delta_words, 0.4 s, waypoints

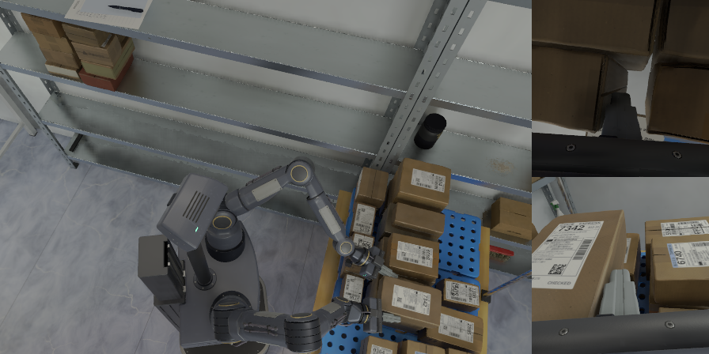R 490 1525 283, 94 33 -7, -9 6 -99, 0. L 502 1523 434, 85 33 -42, 42 6 91, 0. Base. Camera 2583, 2 87 49, 100 -2 0

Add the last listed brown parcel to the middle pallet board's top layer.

R left 1 up 2 near 4 tipaway 1 ccw 1 open 1 L left 21 up 4 away 13 cw 1 open 1 B500500500
